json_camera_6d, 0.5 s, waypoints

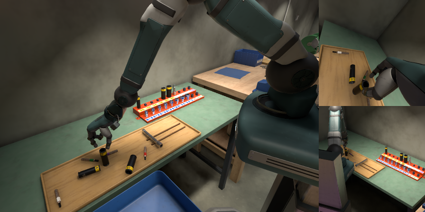R -221 150 652, 0 90 44, -98 -8 18, 20, tips 15 22 124, 15 71 126, 7 44 74. Base. Camera 554, -3 -87 -49
{"arm": {"position": [-0.221, 0.150, 0.652], "rotation": [-0.198, 0.433, -0.880, -0.980, -0.085, 0.179], "gripper": 0.020, "thumb": [0.015, 0.022, 0.124], "index": [0.015, 0.071, 0.126], "middle": [0.007, 0.044, 0.074]}, "base": [0.000, 0.000, 0.000]}

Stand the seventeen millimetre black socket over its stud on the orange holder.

{"arm": {"position": [-0.221, 0.156, 0.657], "rotation": [-0.314, 0.341, -0.886, -0.949, -0.134, 0.285], "gripper": 0.020, "thumb": [0.015, 0.022, 0.124], "index": [0.015, 0.071, 0.126], "middle": [0.007, 0.044, 0.075]}, "base": [0.000, 0.000, 0.001]}
